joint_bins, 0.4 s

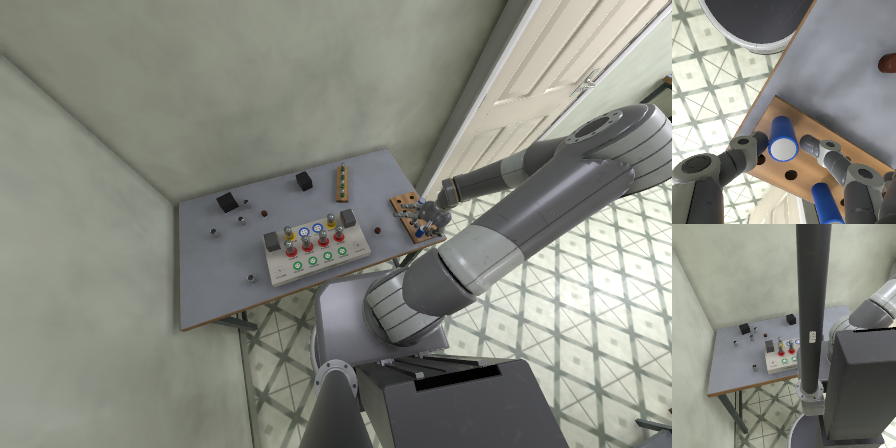R joints 70 48 30 121 -61 28 -45, 390 -292 877, 3 3 -100, 76 64 5, 36, tips 0 -30 176, 30 124 157, 0 29 179, -30 125 157. Torso joints 876. Camera 5 146 1727, 48 -8 -87, -16 -99 0

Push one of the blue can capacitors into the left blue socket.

127 128 128 128 128 128 129 24 128 129 127 128 128 128 128 126 128 128 128 128 128
